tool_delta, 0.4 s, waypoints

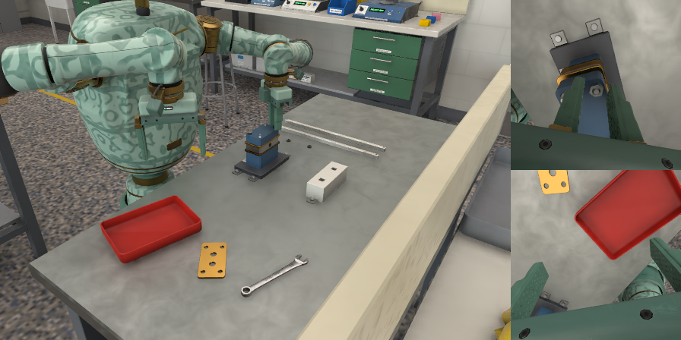R -173 415 772, 0 100 -1, -99 0 -16, 110. L 58 502 1104, 1 100 0, 40 0 -92, 25. Base. Camera 629, 0 51 86, 100 0 0

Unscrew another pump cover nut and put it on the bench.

R500500500 L500500501500500500479 B500500500
